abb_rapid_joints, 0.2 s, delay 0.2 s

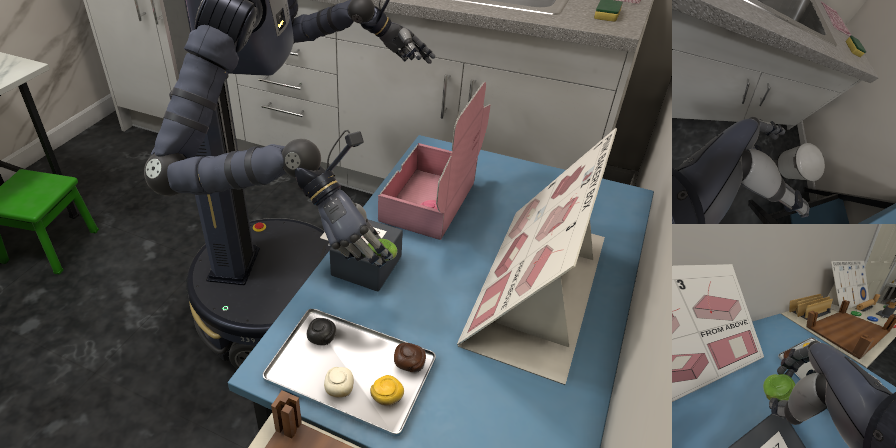R joints -25 37 34 120 19 -62 79, 428 -544 128, 58 12 -81, 32 -94 9, 34, tips 15 21 124, 23 70 125, 7 70 125, -10 40 65, -22 39 58. L joints -15 31 -3 139 3 -77 129, 454 275 133, 73 -46 -50, -26 -87 42, 96, tips 15 12 123, 24 -105 124, 6 -106 125, -10 -40 66, -22 -39 60. Torso joints 680. Base. Camera 515 -1378 890, -15 75 -64, 98 17 -3
T_ROB_R: MoveAbsJ [-24.8,36.5,34.3,120.2,19.2,-62.4,78.5], vmax, fine, tool0;
T_ROB_R: g_MoveTo 34.5;
T_ROB_R: Set_thumb [14.9,20.7,124.2];
T_ROB_R: Set_index [23.1,70.1,124.8];
T_ROB_R: Set_middle [6.8,70.1,124.8];
T_ROB_R: Set_ring [-9.9,40.1,64.8];
T_ROB_R: Set_little [-21.8,39.1,58.4];
T_ROB_L: MoveAbsJ [-14.6,31.3,-3.0,139.1,3.0,-76.7,128.9], vmax, fine, tool0;
T_ROB_L: g_MoveTo 96.0;
T_ROB_L: Set_thumb [15.0,12.3,123.0];
T_ROB_L: Set_index [23.9,-105.4,124.4];
T_ROB_L: Set_middle [5.9,-106.1,125.3];
T_ROB_L: Set_ring [-10.0,-39.9,66.3];
T_ROB_L: Set_little [-21.6,-39.0,60.0];
Set_torso [679.6];
Set_base [0.0,0.0,0.0];

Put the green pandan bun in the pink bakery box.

T_ROB_R: MoveAbsJ [-14.8,32.6,17.0,128.7,3.8,-76.6,86.2], vmax, fine, tool0;
T_ROB_R: g_MoveTo 32.4;
T_ROB_R: Set_thumb [15.0,22.0,124.1];
T_ROB_R: Set_index [22.9,69.8,124.4];
T_ROB_R: Set_middle [6.8,69.3,124.6];
T_ROB_R: Set_ring [-10.0,40.2,64.2];
T_ROB_R: Set_little [-21.4,39.1,57.9];
T_ROB_L: MoveAbsJ [-14.7,31.3,-2.9,139.0,3.1,-76.6,128.9], vmax, fine, tool0;
T_ROB_L: Set_thumb [15.0,12.0,123.1];
T_ROB_L: Set_index [23.6,-105.5,124.3];
T_ROB_L: Set_middle [5.5,-106.2,125.3];
T_ROB_L: Set_ring [-10.1,-40.3,66.1];
T_ROB_L: Set_little [-20.9,-38.8,60.6];
